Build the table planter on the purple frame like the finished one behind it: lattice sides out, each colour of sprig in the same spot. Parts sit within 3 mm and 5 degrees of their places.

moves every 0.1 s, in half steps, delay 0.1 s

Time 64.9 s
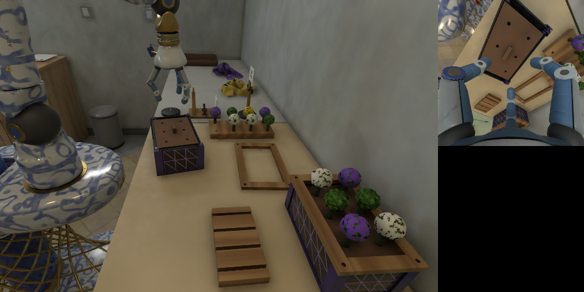C532 R466560421501600505594498533075t500454647i539523647m461523647e392482385

R500460500e500458500
R500460500e500458500
R500458500e500458500
R500460500e500458500
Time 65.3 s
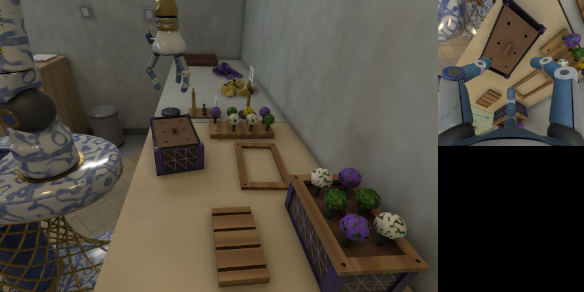C532 R466552421501600505594498533075t500454647i539523647m461523647e392475385

R500458500e500458500
R500456500e500458500
R500456500e500458500
R500458500e500458500
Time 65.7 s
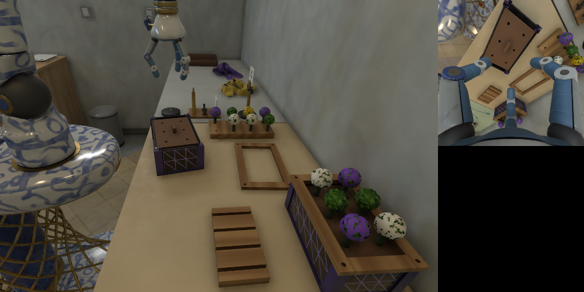C532 R466543421501600505594498533075t500454647i539523647m461523647e392466385

R500462500e500458500
R500470500e502458499
R499480498e502468499
hold
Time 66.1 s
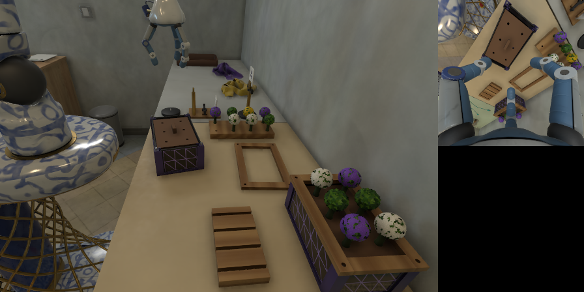C532 R466535422501600505594498533075t500454647i539523647m461523647e393456385

hold
hold
hold
R504500500
